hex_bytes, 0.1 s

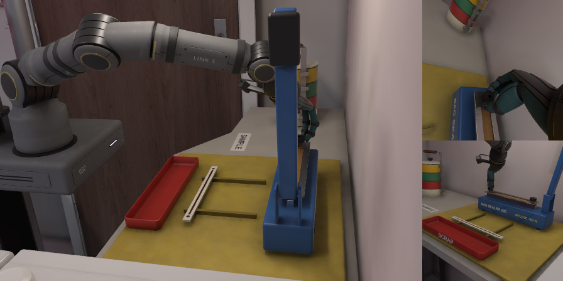R 169 376 884, 0 100 -1, 83 1 56, 19, tips 11 23 104, 18 56 105, 3 54 104. Base. Camera 491, -3 39 92, 100 7 0

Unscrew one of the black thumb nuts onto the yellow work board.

8097FC80A80A804A93C097FF7F28008018118027FF80E806800800800
